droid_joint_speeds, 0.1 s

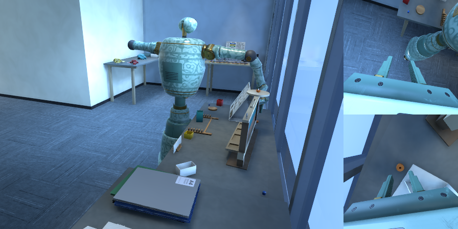R joints 35 93 -99 78 129 -31 98, 148 -661 97, -1 -1 -100, -82 57 0, 42. L joints 61 96 -60 127 138 -81 -31, 321 334 381, 7 -47 -88, -98 -17 2, 45. Torso joints 407. Base. Camera -1809 -906 744, 82 45 -35, 49 -87 2

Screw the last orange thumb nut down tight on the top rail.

[-0.02, -0.08, -0.03, -0.09, 0.07, 0.04, -0.07, 0.62, 0.00, 0.00, 0.00, 0.00, 0.00, 0.00, 0.00, 0.59, 0.000, 0.000, 0.000, 0.00]
